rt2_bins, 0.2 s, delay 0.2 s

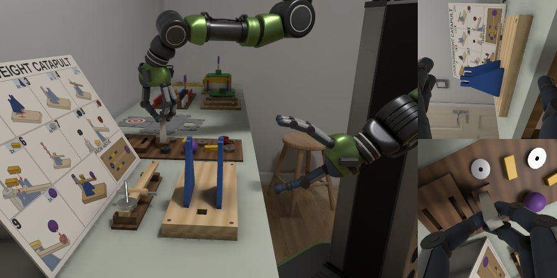R 475 -365 854, -6 10 -99, -53 84 11, 0, tips 0 -9 143, 12 16 146, -12 0 142. L 394 7 838, 76 -64 -4, -3 2 -100, 126, tips 0 75 145, 12 -74 147, -12 -74 147. Base. Camera 868 399 1069, -56 -77 -31, -81 59 0

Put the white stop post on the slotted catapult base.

0 128 128 136 128 128 128 255 128 128 128 128 128 128 128 128 128 128 128 128 128 128 128 0 128 128 128 128 128 128 128 128 128 128 128 128
